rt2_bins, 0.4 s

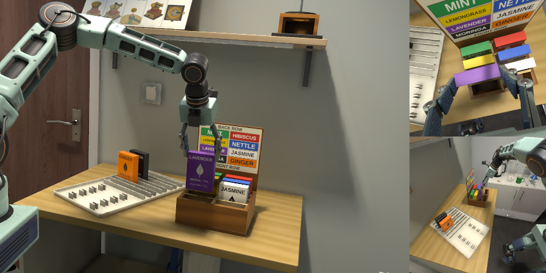R 432 -451 222, 40 -12 -91, -25 -97 1, 86. Base. Camera -654 -468 503, 98 1 -21, 3 -100 8

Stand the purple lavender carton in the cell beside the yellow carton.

0 127 123 125 128 128 128 101 128 128 128
